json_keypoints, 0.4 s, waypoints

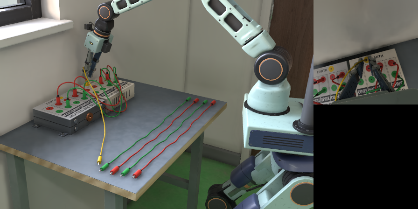R 718 -175 112, 36 -10 -93, -32 -95 -2, 20. Base. Camera 200 1249 640, 15 -90 -40, -98 -18 3
{"arm": {"points": [674.3, -162.4, 223.0, 723.8, -156.2, 112.0, 711.2, -193.6, 111.3]}, "base": [0.0, 0.0, 0.000]}

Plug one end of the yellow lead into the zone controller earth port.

{"arm": {"points": [676.1, -163.3, 233.7, 725.6, -157.1, 122.8, 713.0, -194.5, 122.1]}}
